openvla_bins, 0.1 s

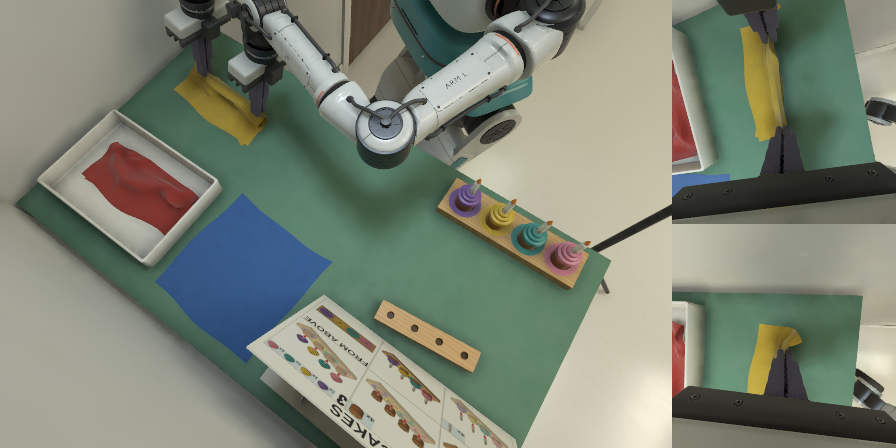R -305 -359 957, -21 39 90, 64 -64 43, 2. L -174 -257 919, -21 39 90, 63 -64 43, 2. Base. Camera 1590, 0 -37 -93

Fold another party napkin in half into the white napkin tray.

124 129 119 126 126 130 9 124 129 118 126 126 129 10 128 128 128
